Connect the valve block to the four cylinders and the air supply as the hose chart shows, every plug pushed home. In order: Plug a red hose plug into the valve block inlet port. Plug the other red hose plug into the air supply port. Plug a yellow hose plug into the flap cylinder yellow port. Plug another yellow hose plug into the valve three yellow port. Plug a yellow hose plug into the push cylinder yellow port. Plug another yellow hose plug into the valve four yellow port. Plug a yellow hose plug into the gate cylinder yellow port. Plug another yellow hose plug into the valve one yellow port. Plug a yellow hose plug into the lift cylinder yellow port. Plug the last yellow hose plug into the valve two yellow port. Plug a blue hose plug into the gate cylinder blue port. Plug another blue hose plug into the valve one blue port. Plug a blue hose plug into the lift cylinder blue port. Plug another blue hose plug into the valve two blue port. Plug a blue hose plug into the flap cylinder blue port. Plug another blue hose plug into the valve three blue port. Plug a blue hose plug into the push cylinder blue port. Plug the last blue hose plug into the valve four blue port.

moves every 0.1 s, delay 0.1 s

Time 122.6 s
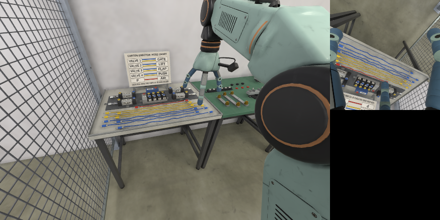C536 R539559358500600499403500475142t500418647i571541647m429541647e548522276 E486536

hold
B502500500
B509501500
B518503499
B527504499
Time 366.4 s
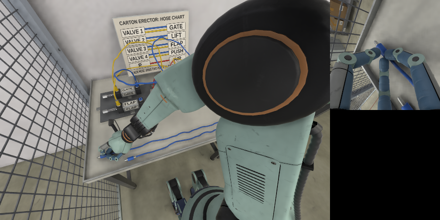C553 R441632289431568478565573521007t500483647i509503645m492503645e525518277 E483553

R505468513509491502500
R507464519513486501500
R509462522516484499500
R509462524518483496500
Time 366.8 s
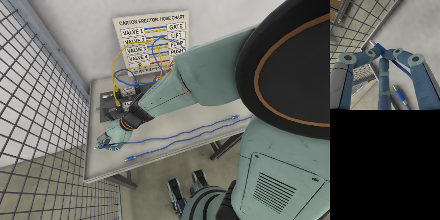C553 R443618295433571478559569542007t500483647i509503645m492503645e534513272 E483553

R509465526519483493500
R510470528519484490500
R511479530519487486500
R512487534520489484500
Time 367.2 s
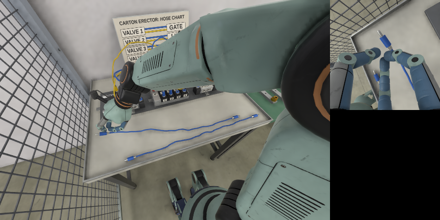C553 R448604307447583484551546572004t500483647i506503643m494503643e540511267 E483553

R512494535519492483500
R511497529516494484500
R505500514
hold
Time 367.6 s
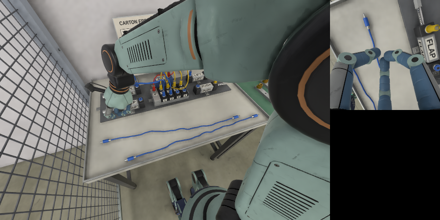C553 R454602321467595502549516586004t500483647i506503643m494503643e538511268 E483553

hold
R497498497497502503500t500502500i502503501m498503501
R494497493494504507500i507505503m493505503
R491499489490507510500
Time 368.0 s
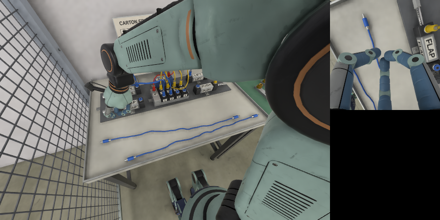C553 R453601320465594500551519584006t500484647i507504644m493504644e537512268 E483553

R489502487487510511500
R489509486484512511500
R490515487483513511500
R491520490482514510500
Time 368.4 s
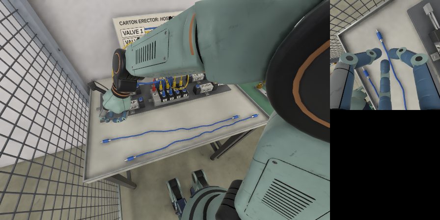C553 R448604314450586488558543569014t500485647i513508646m487507646e538512268 E483553

R492523491482515508500
R493525492483516507500
R494525492484516506500
R494526493486515505500
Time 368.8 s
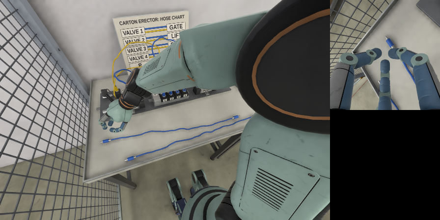C553 R444613310437575481565565540014t500485647i513508646m487508646e535514273 E483553

R493527494488512504500
R492527495492508503500
R492525496496505502500
R493521497
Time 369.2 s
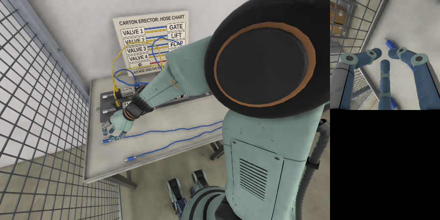C553 R441625307430569480566573519014t500485647i513508646m487508646e529517278 E483553

R495515498
R497508499
hold
hold
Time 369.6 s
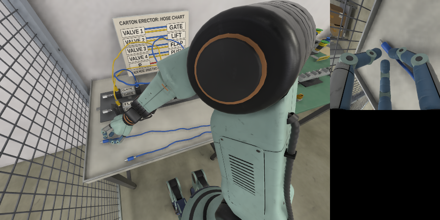C553 R439630306429568481566573518014t500485647i513508646m487508646e525520282 E483553

hold
R497503499
R494506498
R494507499500501500500
R496507499
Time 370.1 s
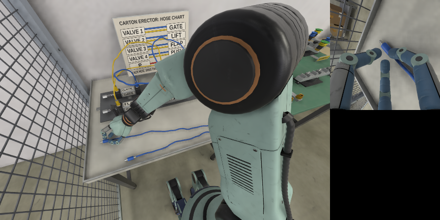C553 R437631306429568481566573518014t500485647i513508646m487508646e524521282 E483553

R498507499
R499507500
R500506500
R500505500
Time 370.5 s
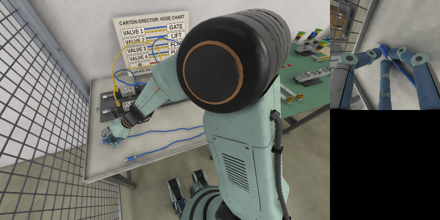C553 R436634306429568481566573518014t500485647i513508646m487508646e522523284 E483553

R500503500
hold
hold
R500501500t500498500i485492493m515492493
Rm515492492
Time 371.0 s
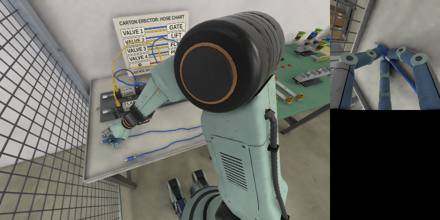C553 R436636306429568481566573518013t500485647i513507646m487507646e521523284 E483553

Rm513494493
Ri489498495m512499495
Ri489500495
hold
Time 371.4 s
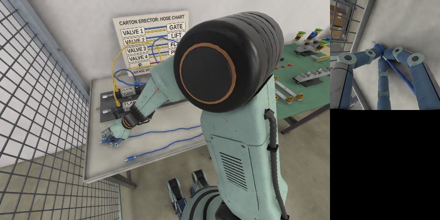C553 R436636306429568481566573518009t500483647i510502645m490501645e521523284 E483553

hold
hold
hold
R500495500
R500489500
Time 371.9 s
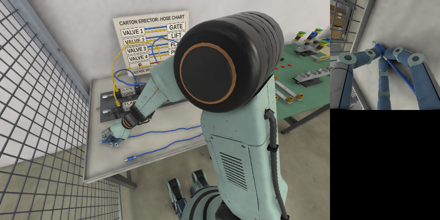C553 R436636306429568481566573518009t500483647i510502645m490502645e521523284 E483553

R501482502502498500500
R503477504504495500500
R505472508508491499500
R507468512513487498500
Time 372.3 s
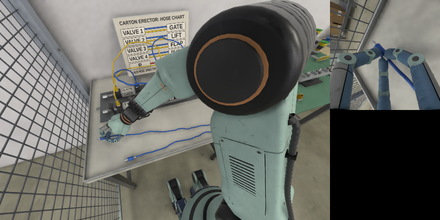C553 R437627307430569481565572524009t500483647i510502645m490502645e525520281 E483553

R508466514516484496500
R509465515518482494500
R509467515518483492500
R509468516519484490500
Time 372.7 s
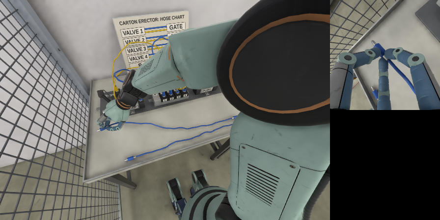C553 R441613313440578483559558556009t500483647i510503645m490502645e531516275 E483553

R511474519519486487500
R513481522519488485500
R515488525519491483500
R516494527519493481500
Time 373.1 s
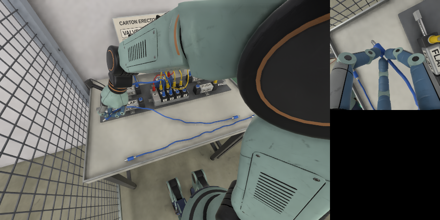C553 R447603322458591497554528580009t500483647i510503645m490502645e534513271 E483553

R516498528519494480500
R516499527519495481500
R517499526519495481500
R517499526520496481500
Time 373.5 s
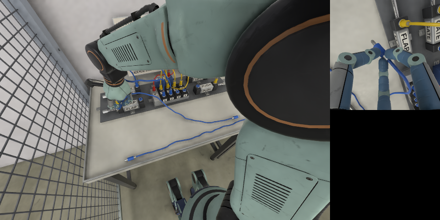C553 R455601335484597521548489587009t500483647i510503645m490502645e531514272 E483553

R516500526520496480500
R516500526520496481500
R515502525520497482500
R515504523519497483500
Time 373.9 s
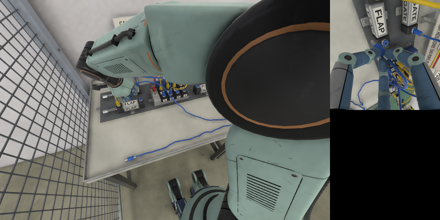C553 R463600348508587548535453581009t500483647i509503645m490502645e527516273 E483553

R511509520515497487500
R509514516510498491500
R507515512506499495500
R504514507
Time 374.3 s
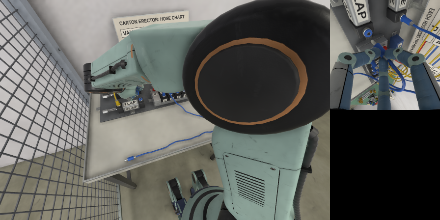C553 R468604357519574564523433571009t500483647i510503645m490502645e523518275 E483553

R502509503
R500503501500500499500
hold
hold
